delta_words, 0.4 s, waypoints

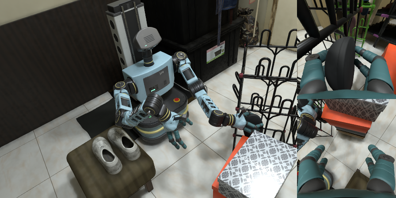R 31 735 646, 49 87 -2, -37 19 -91, 102, tips 19 -59 131, 19 59 131, -19 59 131, -19 -59 131. L 417 880 789, 94 33 -1, -2 3 -100, 36, tips 19 25 129, 19 -28 130, -19 -36 131, -19 25 131. Camera 1260, -11 62 78, 99 17 0

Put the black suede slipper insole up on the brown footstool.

R right 0 open 1t500499500i500500500m500500500r500500500 L left 23 up 22 near 29 cw 11 tipright 14 close 16t500483494i500532488m500525495r500466485
